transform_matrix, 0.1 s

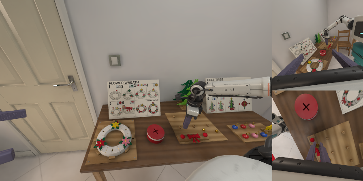R 292 -536 882, 0 0 -100, 48 -88 0, 17. L 437 97 1164, 3 -96 -28, -100 -2 -3, 128. Base. Head -36 30. Camera 143 -53 1364, 70 -51 -50, -59 -81 0
right matrix: 0.876 0.483 -0.005 0.292 0.483 -0.876 -0.003 -0.536 -0.006 0.000 -1.000 0.882; gripper: 0.017
left matrix: -0.019 -0.999 0.026 0.437 -0.282 -0.020 -0.959 0.097 0.959 -0.026 -0.281 1.164; gripper: 0.128
base: 0.000 0.000 0.000
head: -0.627 0.525

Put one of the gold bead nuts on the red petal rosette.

right matrix: 0.690 0.724 0.000 0.315 0.724 -0.690 0.003 -0.489 0.003 -0.002 -1.000 0.882; gripper: 0.011
left matrix: -0.019 -0.999 0.026 0.437 -0.281 -0.020 -0.959 0.097 0.959 -0.026 -0.281 1.164
head: -0.625 0.526
